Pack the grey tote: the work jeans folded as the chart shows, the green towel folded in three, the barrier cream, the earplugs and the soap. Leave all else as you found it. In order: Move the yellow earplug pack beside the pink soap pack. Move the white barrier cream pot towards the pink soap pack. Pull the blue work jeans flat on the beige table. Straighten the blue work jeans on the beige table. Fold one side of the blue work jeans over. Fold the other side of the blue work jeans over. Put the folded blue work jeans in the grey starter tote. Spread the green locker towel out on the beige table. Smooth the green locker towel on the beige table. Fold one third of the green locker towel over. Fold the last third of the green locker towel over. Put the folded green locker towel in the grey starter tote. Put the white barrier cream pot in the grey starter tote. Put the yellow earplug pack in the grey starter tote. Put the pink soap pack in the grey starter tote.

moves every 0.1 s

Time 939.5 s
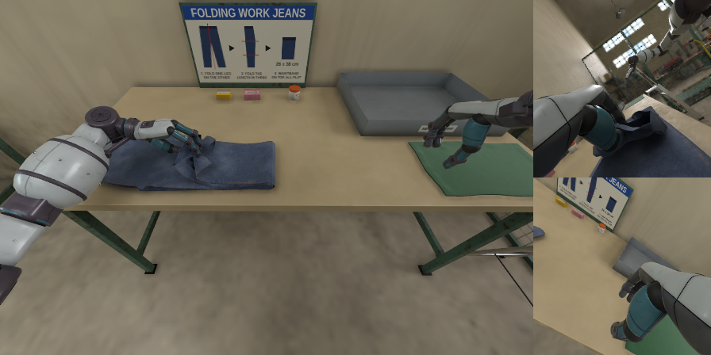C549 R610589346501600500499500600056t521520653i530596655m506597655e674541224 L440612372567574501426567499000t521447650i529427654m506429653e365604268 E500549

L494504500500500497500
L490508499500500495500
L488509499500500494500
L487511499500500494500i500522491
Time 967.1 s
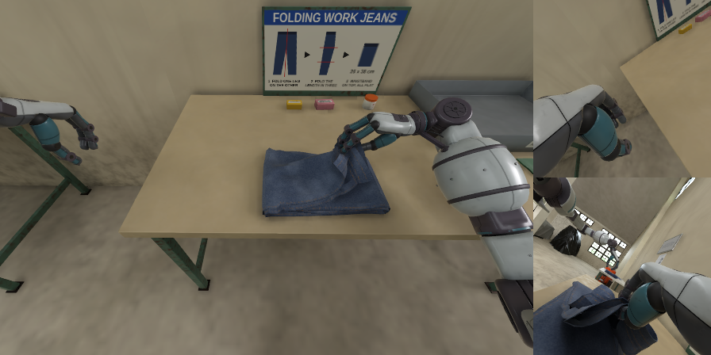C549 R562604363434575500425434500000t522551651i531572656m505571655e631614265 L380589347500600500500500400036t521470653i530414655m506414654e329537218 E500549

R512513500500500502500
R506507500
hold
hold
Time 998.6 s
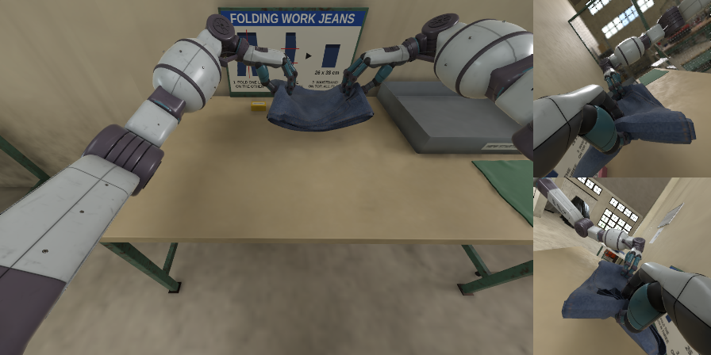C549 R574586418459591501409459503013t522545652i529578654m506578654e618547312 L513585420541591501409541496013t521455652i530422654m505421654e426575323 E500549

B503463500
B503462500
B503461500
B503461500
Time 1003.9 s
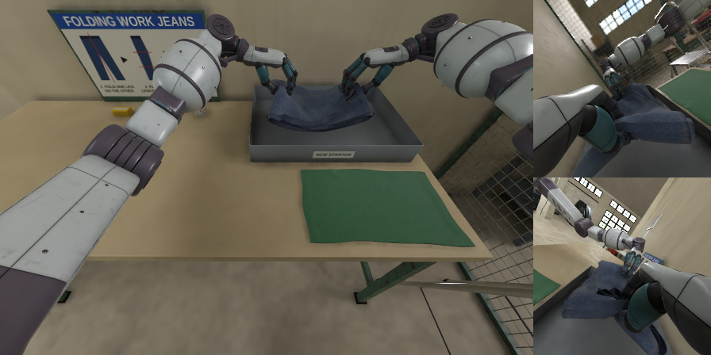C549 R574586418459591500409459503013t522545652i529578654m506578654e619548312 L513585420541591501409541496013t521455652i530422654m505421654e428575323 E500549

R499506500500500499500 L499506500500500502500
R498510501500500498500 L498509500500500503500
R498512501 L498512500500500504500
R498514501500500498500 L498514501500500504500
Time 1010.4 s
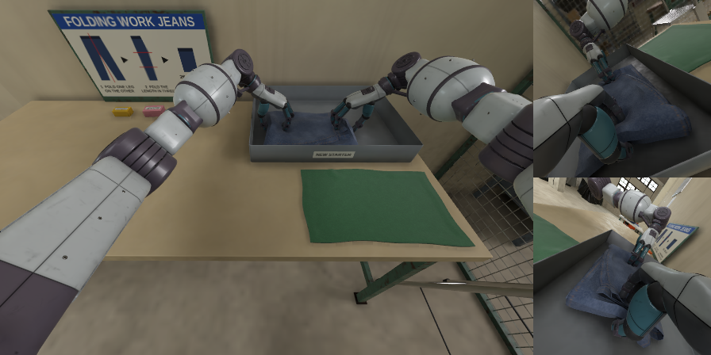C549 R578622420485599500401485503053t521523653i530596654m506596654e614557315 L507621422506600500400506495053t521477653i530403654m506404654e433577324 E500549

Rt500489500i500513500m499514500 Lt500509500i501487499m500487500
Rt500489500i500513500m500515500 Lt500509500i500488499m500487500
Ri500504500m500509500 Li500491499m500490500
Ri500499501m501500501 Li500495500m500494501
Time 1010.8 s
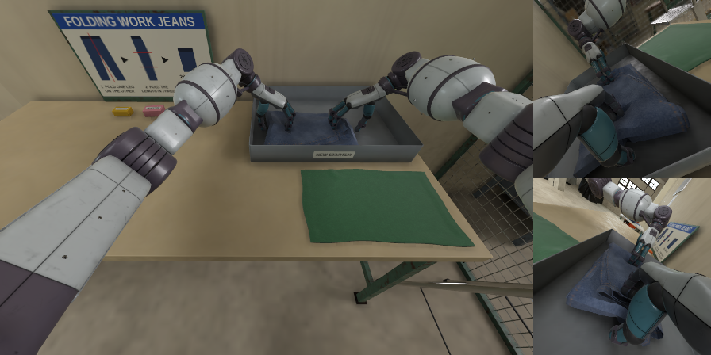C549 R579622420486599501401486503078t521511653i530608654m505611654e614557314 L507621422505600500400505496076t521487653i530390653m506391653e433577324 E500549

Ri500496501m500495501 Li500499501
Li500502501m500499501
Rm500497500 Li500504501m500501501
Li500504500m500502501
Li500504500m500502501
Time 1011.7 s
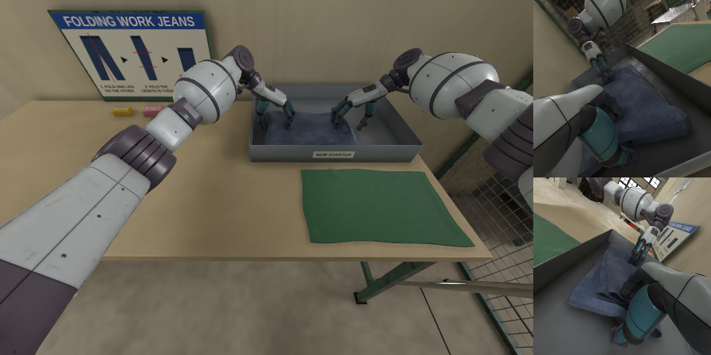C549 R580620420488599501401488503074t521511653i530605655m506605655e614555314 L507618422503600500400503495071t521487653i530397654m505396655e433576324 E500549

R508482499500500496500m500501500 L498479500500499504500m500501500
R507476499500502497500m500501500 L499475499500500503500i500499500
R504474498499504497500e512482494 L498474498500500502500i500499500m500501500
R502473497499506498500 L498474497
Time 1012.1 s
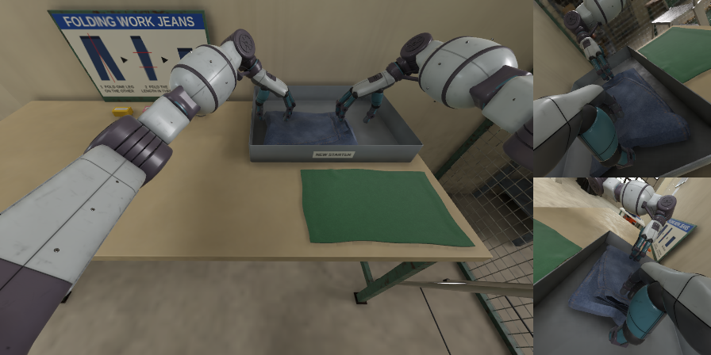C549 R582611419492600500400492505074t521511653i530605655m506605655e618550313 L506609421500600500400500495070t521487653i530397654m505396655e432571325 E500549

R501471496500507498500 L498473496
R500474495500507499500 L499475495
R500476494500508499500 L500478494e492491501
R500481492500509499500 L499483491
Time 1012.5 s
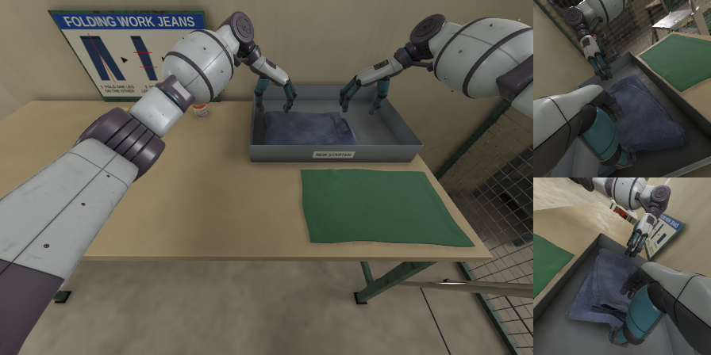C549 R583601418495600501401495516074t521511653i530605655m506605655e626544308 L506599420499600500400499495070t521487653i530397654m505397655e429568326 E500549

R499483489500511499500 L498485488
R498485485500511499500e526488478 L498487483
R498485482500511499500 L499487479
R498486479499511499500 L498489476
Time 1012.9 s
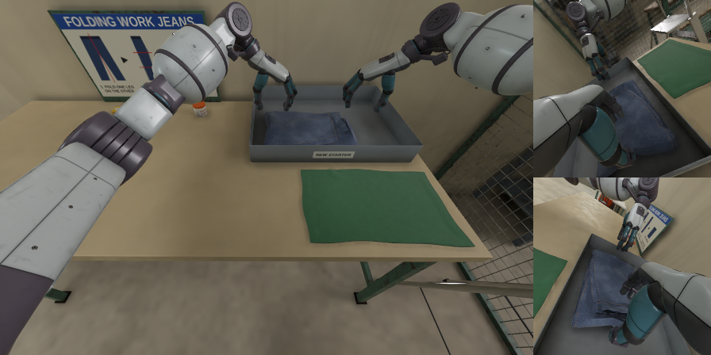C549 R582594412498600501405498531074t521511653i530605655m506605655e636539299 L505593413499600501400499495070t521487653i530397654m505397655e423569324 E500549

R497490476499511500500 L499491473
R496492476500510500500 L499493473
R496495477500509500500 L500495475
R497496482499507500500e514493483 L500497480
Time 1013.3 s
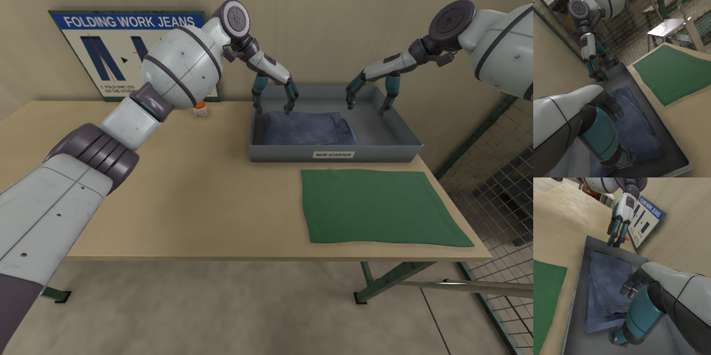C549 R581590402500600501411500545074t521511653i530605655m506605655e646537289 L505590402499600501400499495070t521487653i530397654m505397655e415573321 E500549

R498498487499505500500 L499499486
L499500493
R499500498
hold
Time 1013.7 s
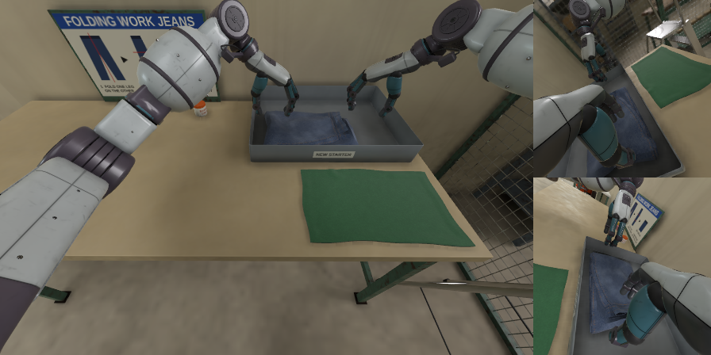C549 R580589399500600500413500549074t521511653i530605655m506605655e648535286 L505589398499600500400499495070t521487653i530397654m505397655e413574320 E500549

hold
hold
R500500500
L500500499
L501500499
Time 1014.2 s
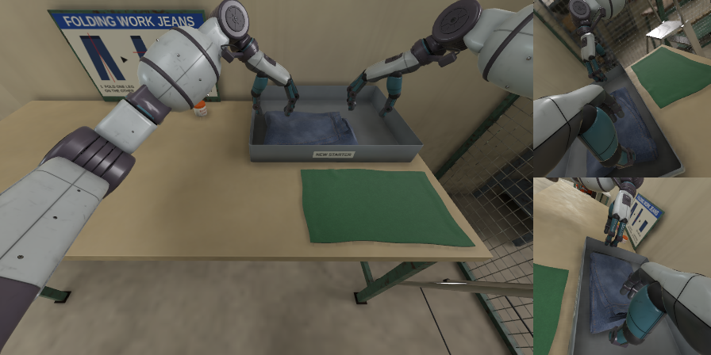C549 R580589398500600500413500549074t521511653i530605655m506605655e648535286 L505589398499600500400499495070t521487653i530397654m505397655e413574320 E500549

hold
hold
hold
hold
B500502500
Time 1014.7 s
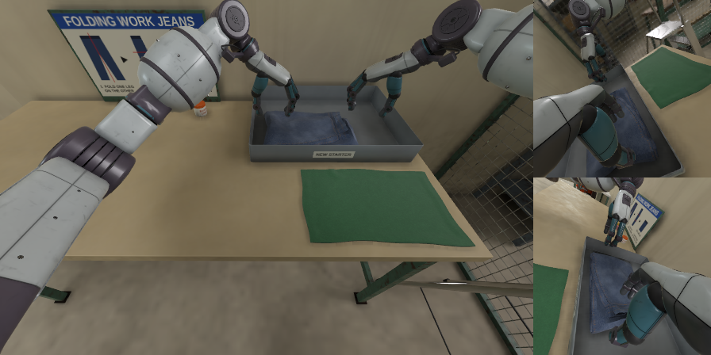C549 R580589398500600500413500549074t521511653i530605655m506605655e648535286 L505589398499600500400499495070t521487653i530397654m505397655e413574320 E500549

B501504500
B501508500
B502511500
B502515500
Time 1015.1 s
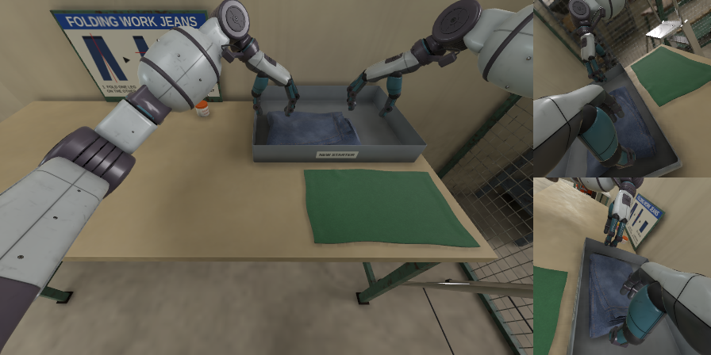C549 R580590398500600500413500549074t521511653i530605655m506605655e649535286 L505589398499600500400499495070t521487653i530397654m505397655e414574320 E500549

B503518500
B503521500
B503523500
B503526500
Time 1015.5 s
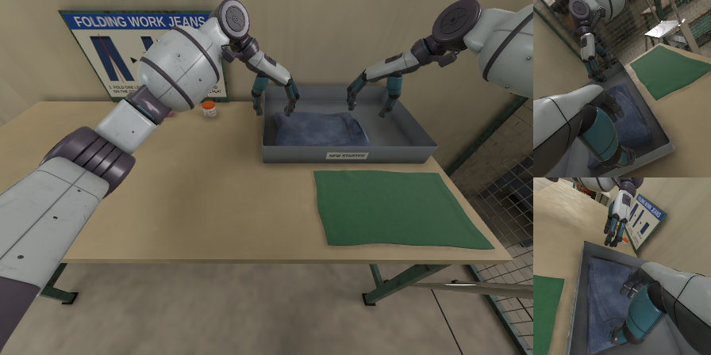C549 R580590398500600500413500549074t521511653i530605655m506605655e648535286 L505589398499600500400499495070t521487653i530397654m505397655e413574320 E500549

B504529500
B505531501
B505533501
B505535500
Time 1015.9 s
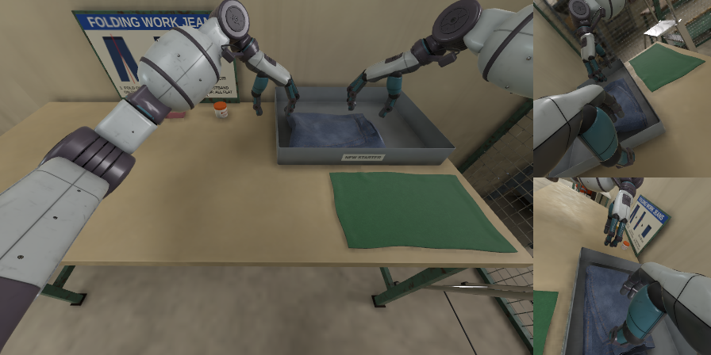C549 R580590398500600500413500549074t521511653i530605655m506605655e650535286 L505589398499600500400499495070t521487653i530397654m505397655e415574320 E500549

B505537500
B506538500
B506539500
B506540500
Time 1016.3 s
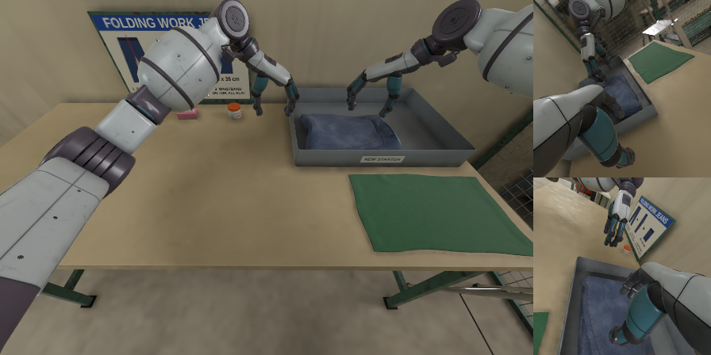C549 R580589398500600500413500549074t521511653i530605655m506605655e650535286 L505589398499600500400499495070t521487653i530397654m505397655e415574320 E500549

B506541501
R500500500 B506541501
B506541500
B506541500
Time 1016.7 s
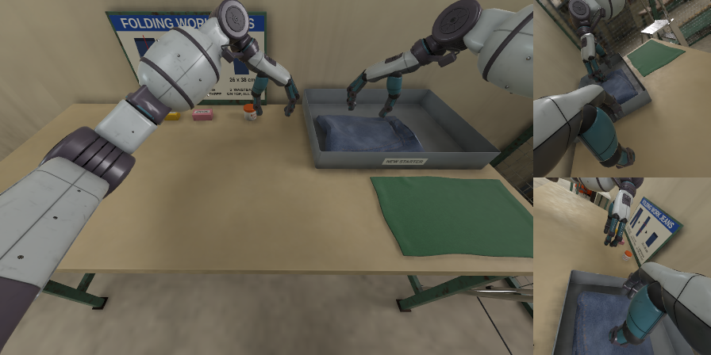C549 R580589399500600500413500549074t521511653i530605655m506605655e651535286 L505589398499600500400499495070t521487653i530397654m505397655e415574320 E500549

B506541500
B505540500
B505539500
B505537501
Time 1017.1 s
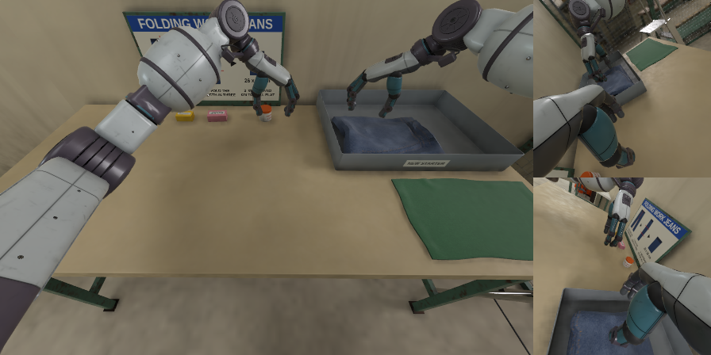C549 R581589399500600500413500549074t521511653i530605655m506605655e650535286 L505589398499600500400500495070t521487653i530397654m505397655e415574320 E500549

B505536501
B505534500
B505533500
B505530500
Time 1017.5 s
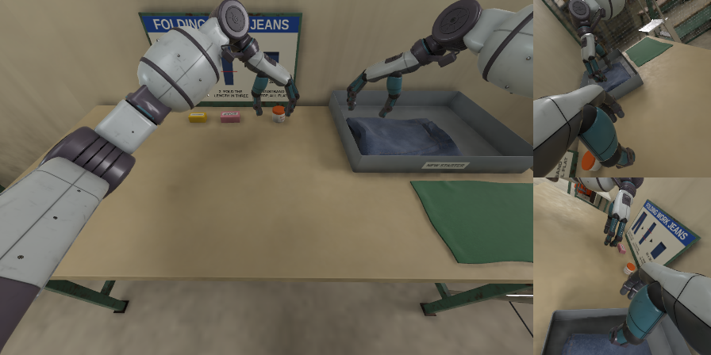C549 R580590398500600500413500549074t521511653i530605655m506605655e650535286 L505589398499600500400499495070t521487653i530397654m505397655e415574320 E500549

B504528500
B504525500
L501500500 B503522500
B503519500
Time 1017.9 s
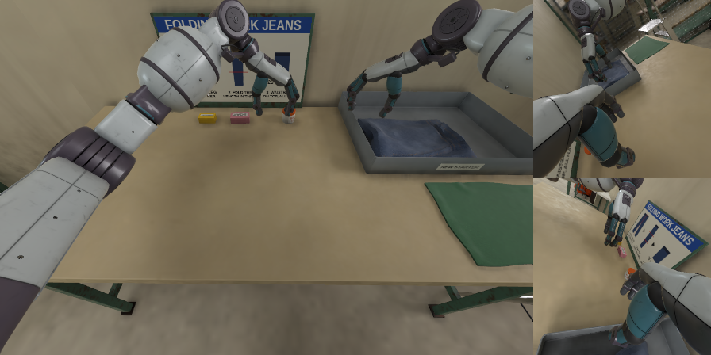C549 R581589398500600500413500549074t521511653i530605655m506605655e650535286 L505589398500600500400500495070t521487653i530397654m505397655e414574320 E500549

B502516500
B502513500
B501510500
B501507500
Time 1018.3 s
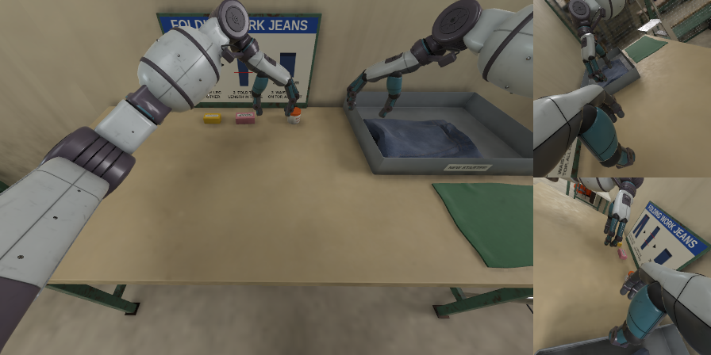C549 R581590398500600500413500549074t521511653i530605655m506605655e649535286 L505589398500600500400500495070t521487653i530397654m505397655e414574320 E500549

hold
hold
hold
R491500499500502500500i500501500 L493500501500497500500
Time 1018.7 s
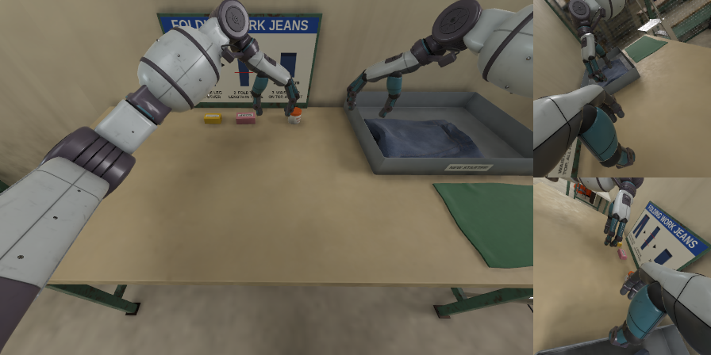C549 R580590398500600500413500549074t521511653i530605655m506605655e648535286 L505589398499600500400499495070t521487653i530397654m505397655e413574320 E500549

R478500499500505500500t501502500i500499500m500498500 L482500501500494500500i500501500
R464499499500508500500i500500499m500499500 L470500502500491500500t500496500i500503500m500502499
R456499498500511500500t501507500i500496500m500498500e494492507 L463500503500489500500t500498500i500502500m500502500
R450500497500512500500t500502500i500499500m500498500e491488510 L459499504500487499500t500497500i500502500
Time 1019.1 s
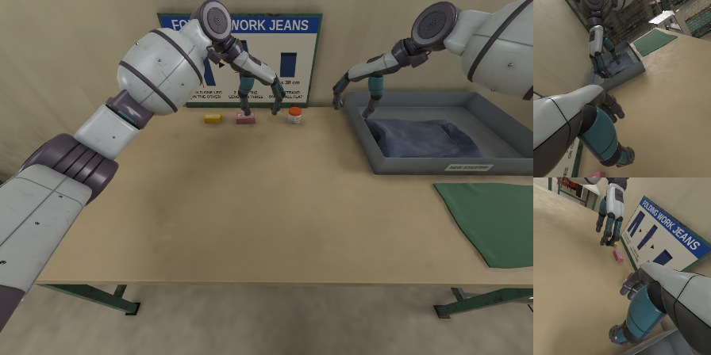C549 R565589398500600499420501560068t522515653i530603655m506604655e647533288 L492589399499600500402499481066t521485653i530399654m505398654e405576316 E500549

R447500497501513500500t500503500i500497500e488486513 L456499504500486499500t500493500i500505500m500503500
R445499498501514501500t500507500i500494500m500496500e485488516 L455500503500485500500t500500501i500501500m501500500
R445500497501514501500t500501500i500497500m500497500e483488517 L455501503500485500500t500496500i500503500m500502500
R445500497501513500500t500503500i500498500e479486521 L455500504500485500500t500501500i500499500
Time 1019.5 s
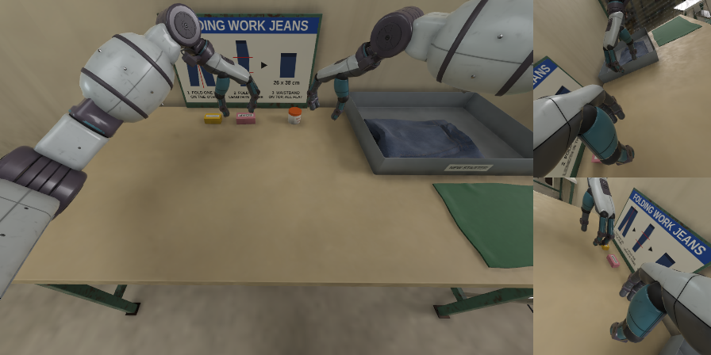C549 R543590397500600500434500575061t522518653i530599655m506600655e640529295 L474590400500600500408500460060t521482654i530402654m506400654e391578309 E500549

R445499498501513500500t500498500m500498500e476487523 L455499504500485500500i500501500
R445501497500514500500e473491524 L455502503500485500500t500501500m500502500
R445499498500514501500t499500500i500499500m500498500e469489525 L455498505501485500500t500499500i500502500
R445500497500514501500t500503500i500498500e464489527 L455501503500486500500t500498500
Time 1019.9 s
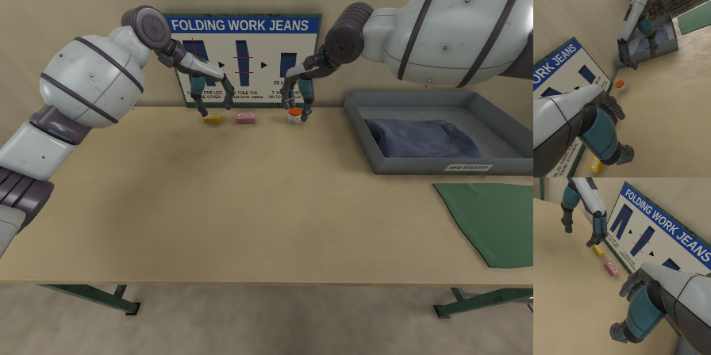C549 R520590395500600499450501587060t521518653i530598655m506598655e629523305 L455589401500600500419500441059t521482653i530403654m506402655e379577301 E500549

R445500497501513500500t500507500i500495500m500498500e461490527 L456501503500486500500t500493500i500504500m500502500
R445499497501513500500t500501500i500499500m500499500e459490526 L455499504500485500500t500500499i500501500m500501500
R445501497500514500500t500504500i500497500m500497500e455492526 L455500504500485501500t500495500i500504500m500503500
R445500498500514500500t500499500i500499500e453495525 L455500504500485500500t500501500i500501500m500501500
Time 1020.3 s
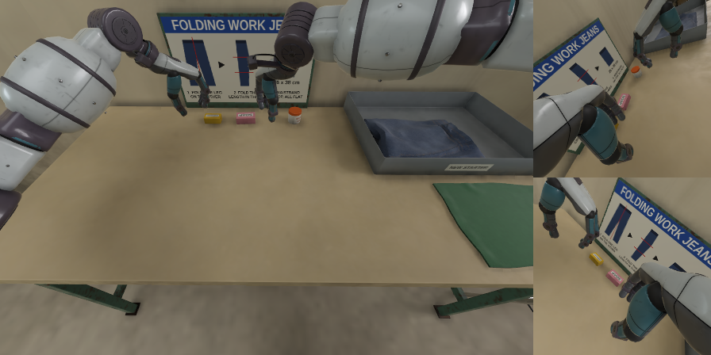C549 R498589394500600499468501595053t522522653i530595655m506596655e611519315 L436589403500600500433500426052t521478653i530406654m506404654e370576293 E500549

R445500497501514500500t500501500i500498500e449495524 L456501504500485500500t500498500i500501500
R445500497501514500500t500501500e446494522 L455500504500485500500t500493499i500505499m500503499
R445500497501514500500i500498500m500498500e442493520 L455499503501486501500t500499500i500501500m500502500
R445500497500513500500t500502500e442495517 L455499503501486501500t500499500i500501500m500501500
